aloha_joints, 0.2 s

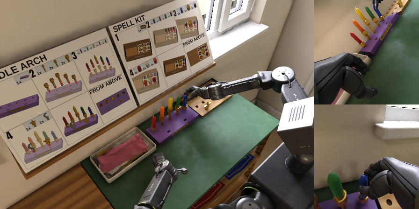R joints 100 42 -115 95 42 -46 131, 664 -163 122, 37 49 -79, 81 -59 2, 14, tips 13 27 104, 19 54 105, 6 53 105, -9 36 47, -18 35 43. L joints 102 68 -122 130 36 -39 62, 467 187 69, 15 -8 -99, -88 45 -17, 38, tips 13 -14 105, 18 -64 105, 3 -64 105, -10 -65 102, -23 -67 92. Torso joints 654. Base. Camera 19 597 1091, 53 -45 -72, -65 -76 0
[1.779, 1.185, -2.132, 2.274, 0.635, -0.673, 1.083, 0.47, 0.013, -0.014, 0.105, 0.018, -0.064, 0.105, 0.003, -0.064, 0.105, -0.010, -0.065, 0.102, -0.023, -0.067, 0.092, 1.750, 0.733, -2.014, 1.665, 0.724, -0.797, 2.281, 0.17, 0.013, 0.027, 0.104, 0.019, 0.054, 0.105, 0.006, 0.053, 0.105, -0.009, 0.036, 0.047, -0.018, 0.035, 0.043, 0.654, 0.000, 0.000, 0.000]

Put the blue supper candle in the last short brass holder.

[1.779, 1.185, -2.132, 2.274, 0.635, -0.673, 1.083, 0.47, 0.013, -0.014, 0.105, 0.018, -0.064, 0.105, 0.003, -0.065, 0.105, -0.010, -0.064, 0.102, -0.023, -0.067, 0.092, 1.738, 0.732, -2.013, 1.660, 0.712, -0.792, 2.287, 0.00, 0.014, 0.039, 0.100, 0.019, 0.049, 0.103, 0.005, 0.045, 0.102, -0.009, 0.037, 0.047, -0.018, 0.035, 0.043, 0.654, 0.000, 0.000, 0.000]
